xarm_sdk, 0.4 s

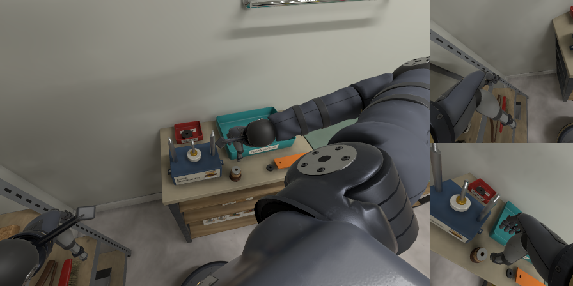R 358 -388 150, 0 0 -100, 89 -45 0, 64, tips 15 7 125, 22 87 125, 4 86 125, -13 87 122, -27 89 109. L 420 120 201, 0 0 -100, -100 0 0, 96, tips 15 12 123, 21 -106 124, 4 -106 125, -13 -107 122, -28 -104 102. Base. Head -43 50. Camera 106 -52 685, 47 -44 -77, -68 -73 0
right.set_servo_cartesian([358.0, -388.0, 149.6, -179.9, -0.2, 63.2])
right.set_gripper_position(569)
right.move_thumb(14.8, 7.3, 124.5)
right.move_index(21.5, 86.8, 125.5)
right.move_middle(3.6, 86.1, 125.4)
right.move_ring(-12.6, 86.6, 121.6)
right.move_little(-27.4, 88.8, 109.3)
left.set_servo_cartesian([420.2, 120.4, 201.3, -179.9, 0.1, -89.9])
left.set_gripper_position(850)
left.move_thumb(15.1, 12.0, 123.1)
left.move_index(21.1, -105.7, 124.2)
left.move_middle(4.0, -106.2, 125.3)
left.move_ring(-12.5, -106.9, 121.5)
left.move_little(-28.1, -104.4, 102.2)
base.move(0.0, 0.0, 0.0)
head.move(-42.9, 50.2)

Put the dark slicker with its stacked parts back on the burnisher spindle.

right.set_servo_cartesian([333.0, -375.6, 85.4, -179.8, 0.2, 61.4])
right.set_gripper_position(567)
right.move_index(21.5, 87.0, 125.5)
right.move_middle(3.6, 86.3, 125.4)
right.move_ring(-12.6, 86.8, 121.7)
right.move_little(-27.3, 88.9, 109.6)
left.set_servo_cartesian([420.4, 120.2, 201.2, -179.9, 0.1, -89.9])
base.move(0.1, 0.0, 0.0)
